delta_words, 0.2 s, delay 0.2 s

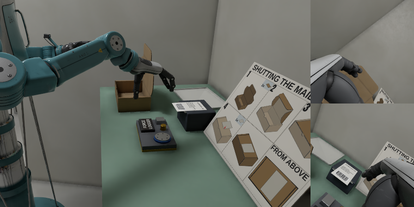R 6 306 795, 16 95 26, 94 -22 26, 96, tips 15 -12 123, 21 103 125, 4 106 126. L -307 248 1162, 57 -18 -80, -79 11 -60, 96, tips 15 12 123, 21 -106 124, 4 -106 125. Base. Camera 476, 2 40 92, 100 -4 0

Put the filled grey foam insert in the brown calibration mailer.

R left 3 up 3 away 3 tipaway 3 cw 2t500500500i500503499m500500500 L right 0 B500500500
